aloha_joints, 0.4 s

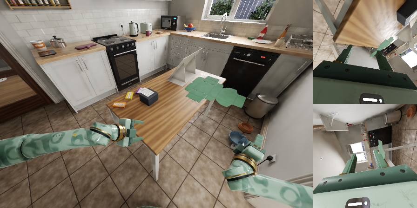R joints 41 61 -86 122 18 -146 82, 424 -409 158, 73 -69 0, 0 -1 -100, 50. L joints 52 56 -74 131 42 -57 -3, 444 115 137, 56 -50 -66, 76 0 64, 70. Torso joints 315. Base. Camera 157 7 596, 73 7 -68, 10 -100 0
[0.916, 0.976, -1.293, 2.282, 0.730, -0.987, -0.048, 0.64, 0.721, 1.070, -1.508, 2.127, 0.306, -2.542, 1.429, 0.45, 0.315, 0.000, 0.000, 0.000]

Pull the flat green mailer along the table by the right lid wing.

[0.915, 0.981, -1.293, 2.282, 0.730, -0.980, -0.051, 0.64, 0.719, 1.067, -1.505, 2.129, 0.308, -2.548, 1.428, 0.45, 0.314, -0.008, -0.034, 0.048]
